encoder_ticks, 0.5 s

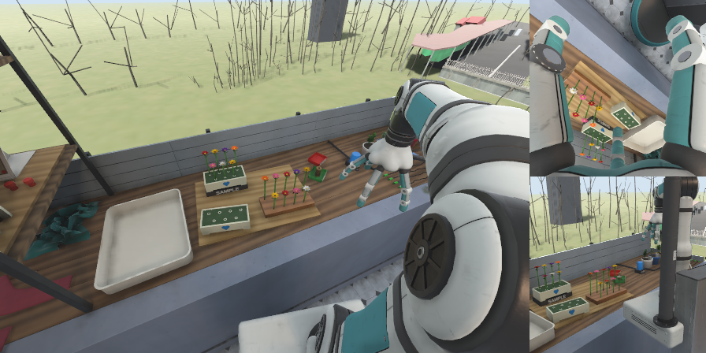R joints 33 -9 108 0 81 -123, 387 -213 454, 0 0 -100, 0 100 0, 158, tips 0 -90 147, 85 -28 147, 53 73 147, -53 73 147, -85 -28 147. Torso joints 831. Base. Camera 26 170 865, 73 -12 -67, -16 -99 0
2425,1943,3282,2048,2967,647,158,0,-90,147,85,-28,147,53,73,147,-53,73,147,-85,-28,147,831,0,0,2048

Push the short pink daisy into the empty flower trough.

2426,1939,3284,2048,2967,646,158,0,-90,147,85,-28,147,53,73,147,-53,73,147,-85,-28,147,831,32,-22,2048
